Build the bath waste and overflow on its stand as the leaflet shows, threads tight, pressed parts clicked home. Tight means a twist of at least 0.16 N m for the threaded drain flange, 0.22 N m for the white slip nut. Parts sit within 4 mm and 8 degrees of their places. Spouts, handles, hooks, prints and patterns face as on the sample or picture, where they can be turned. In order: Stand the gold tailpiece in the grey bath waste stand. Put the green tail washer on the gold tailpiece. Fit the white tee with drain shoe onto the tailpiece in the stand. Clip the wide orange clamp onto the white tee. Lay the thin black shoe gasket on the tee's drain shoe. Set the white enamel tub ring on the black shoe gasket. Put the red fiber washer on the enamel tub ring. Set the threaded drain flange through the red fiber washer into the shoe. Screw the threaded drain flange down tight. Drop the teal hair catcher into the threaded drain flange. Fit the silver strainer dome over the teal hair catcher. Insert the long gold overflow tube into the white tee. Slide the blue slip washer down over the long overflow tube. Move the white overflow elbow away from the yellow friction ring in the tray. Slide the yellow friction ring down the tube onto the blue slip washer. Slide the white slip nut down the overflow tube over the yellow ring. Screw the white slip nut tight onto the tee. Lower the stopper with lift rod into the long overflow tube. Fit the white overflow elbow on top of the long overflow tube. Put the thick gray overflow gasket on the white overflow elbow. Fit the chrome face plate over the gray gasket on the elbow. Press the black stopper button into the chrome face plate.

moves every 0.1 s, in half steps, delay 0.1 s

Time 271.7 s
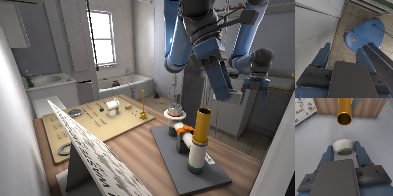C524 R547534325531587462561512579056e532528414 L627579401497599488424505564070e650536484

R495518503507520485500
R498520504506518488500
R500518503504514492500
R498510501502508496500
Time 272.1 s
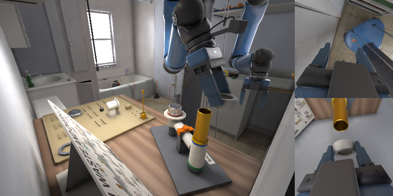C524 R546538326535586462571502570056e531529416 L627579401497599488424505564070e650536484

R498504501502502499500
hold
hold
R489502513
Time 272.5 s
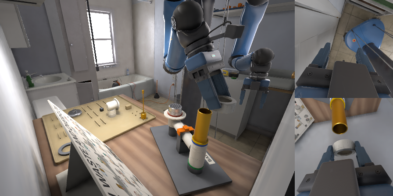C524 R546540326535586462573500568056e531530417 L627579401497599488424505564070e650536484

R477506523
R472510530
R472514530
R481518521
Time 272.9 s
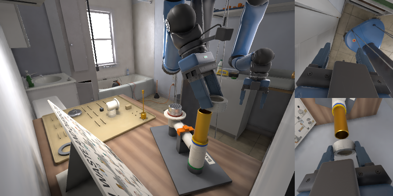C524 R542541330535586462573500568056e530531421 L627579401497599488424505564070e650536484

R491520509
R498520501
R500518500
R500522500
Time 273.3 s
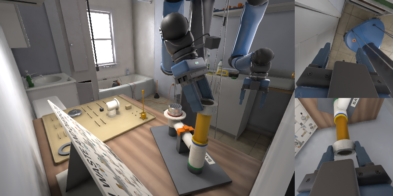C524 R539546333535586462573500568056e530533425 L627579401497599488424505564070e650536484

R500530500
R501540502
R501548502
R500552503
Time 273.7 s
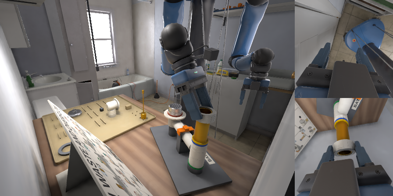C524 R539553333535586462573500568056e530534428 L627579401497599488424505564070e650536484

R500552503
R501552502
R501552502
R500542500
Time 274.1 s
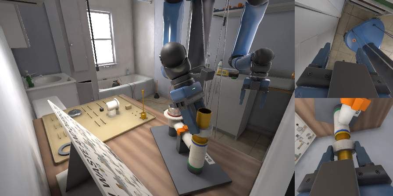C524 R539565333535586462573500568056e531536432 L627579401497599488424505564070e650536484

R498530501
R500522500
R501514502
R501506502
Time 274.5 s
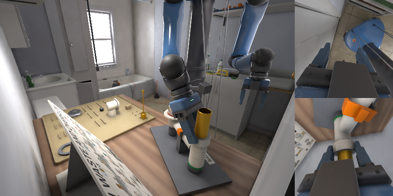C524 R539572333535586462573500568056e531536433 L627579401497599488424505564070e650536484

hold
hold
R500502500500530500505
R501502502500562500500
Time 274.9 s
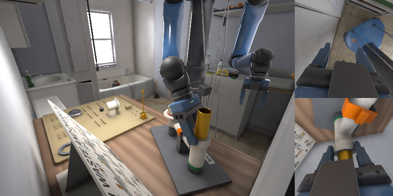C524 R539573333534586461576500565056e531536434 L627579401497599488424505564070e650536484

R502502503500572500500
R501502502502566499510
R501502502502542499509
R500500500500510500500
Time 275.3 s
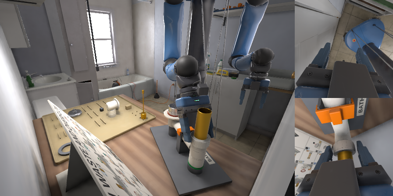C524 R540573334511586450598500522066e534538441 L627579401497599488424505564070e650536484

R499498498500474500500
R499496498500444500500
R497498500500422500500
R499498498500408500500
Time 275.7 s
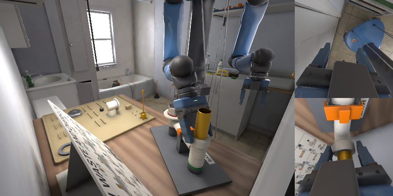C524 R539573334524586455588500547066e534538439 L627579401497599488424505564070e650536484

R499500498500402500500
R499500498500400500500
R500498497500400500500
R502498499500402500500
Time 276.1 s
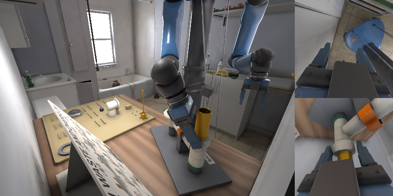C524 R539573333548586483532500595066e528532424 L627579401497599488424505564070e650536484

R500498500500402500500
R500498500498400501500
R502498499498400501500
R500500500500404500500
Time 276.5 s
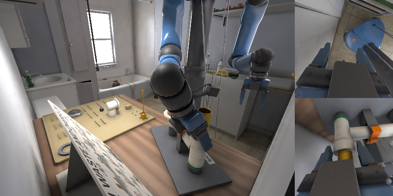C524 R539573333547586521458501591066e525519402 L627579401497599488424505564070e650536484

R501500502500416500500
R501500502500434500488
R500500503500462500500
hold
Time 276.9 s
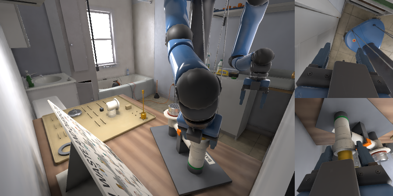C524 R540573333528586543415501553066e529502385 L627579401497599488424505564070e650536484

hold
hold
hold
R500500500500504500500
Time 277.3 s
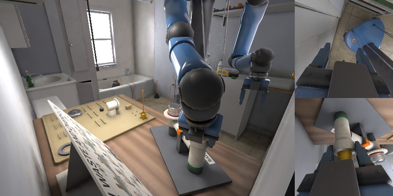C524 R539573333527586544414501551057e529500384 L627579401497599488424505564070e650536484

R500500500500528500495
R500502500500556500500
R498502501500578500500
R498502504501592502500
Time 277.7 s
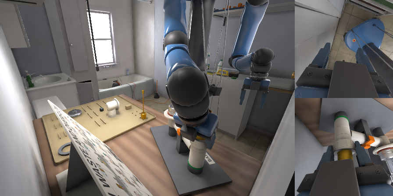C524 R539573333538586534433501574057e527507389 L627579401497599488424505564070e650536484

R500502503500598500500
R501502504500600500500
R501502504501600502500
R501502504500600500500
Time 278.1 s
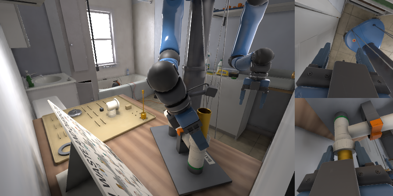C524 R539573333551586499502501600057e525524409 L627579401497599488424505564070e650536484

R502502503500600500500
R502502503502598499500
R502502503502598499500
R502502503500598500500
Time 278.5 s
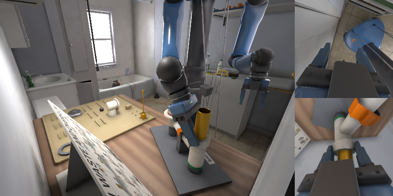C524 R539573333536586464570500571057e530535430 L627579401497599488424505564070e650536484

R501502502500586500500
R501502502500566497510
R501502502500538497509
hold
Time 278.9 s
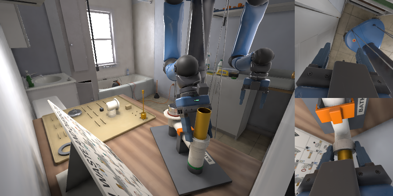C524 R539573333511586450598500521057e534538441 L627579401497599488424505564070e650536484

hold
R500498500500494500500
R500498500500472500500
R500498500500446500500
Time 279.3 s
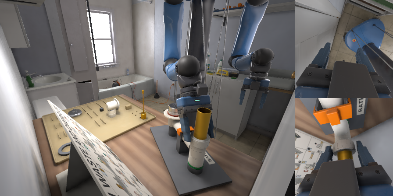C524 R540573334512586450597500524066e535538442 L627579401497599488424505564070e650536484

R499500498500424500500
R498500497500408500500
R499500498500402500500
R499500498500400500500
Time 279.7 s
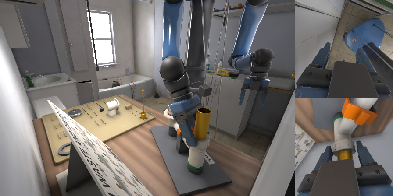C524 R539573333539586466566500575066e531536433 L627579401497599488424505564070e650536484

R499498498500400500500
R502498499500400500500
R502498499498402501500
R500498500498402501500
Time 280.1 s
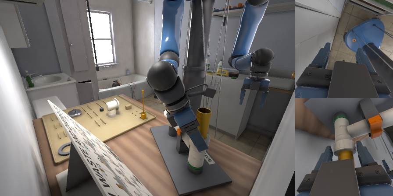C524 R539573333551586503495500600066e525527413 L627579401497599488424505564070e650536484

R500500500500400500500
R500500500500404500500
R501500502498416501500
R502500503500432503488
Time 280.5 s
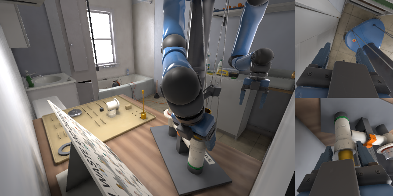C524 R539573333537586536429501570066e526509392 L627579401497599488424505564070e650536484

R501498502501462502500
hold
hold
hold
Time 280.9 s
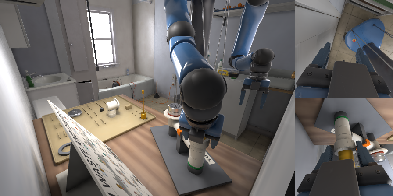C524 R539573333526586544414500551058e529499383 L627579401497599488424505564070e650536484

hold
R501502502500504500500
R501502502500528500495
R498502501500556500500
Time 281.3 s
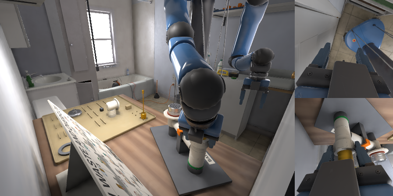C524 R540573333528586543416500555057e529500384 L627579401497599488424505564070e650536484

R498504501499578498500
R500504503500592500500
R500504503498598501500
R500504503500600500500
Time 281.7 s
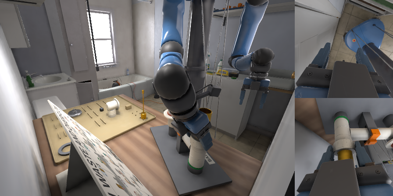C524 R539573333548586519464500593057e525516398 L627579401497599488424505564070e650536484

R501504504500600500500
R501504504500600500500
R501504504500600500500
R501504504500600500500
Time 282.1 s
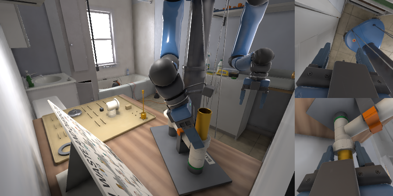C524 R539573333547586480538500592057e527531420 L627579401497599488424505564070e650536484

R502504503500600500500
R501504502500598500500
R501504502500586500500
R501502502500568500500
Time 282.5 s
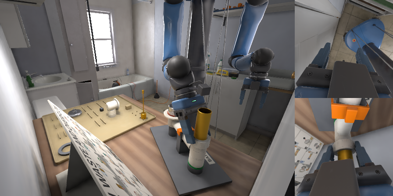C524 R539573333521586453591500542057e533537438 L627579401497599488424505564070e650536484

R501502502500538500500
hold
R498502501
hold
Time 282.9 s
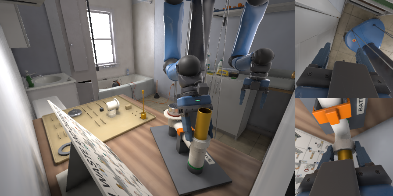C524 R540573334510586449598500520057e535538442 L627579401497599488424505564070e650536484

R498502501500502500500
R498502501500502500510
R500502500500500500509
hold
hold
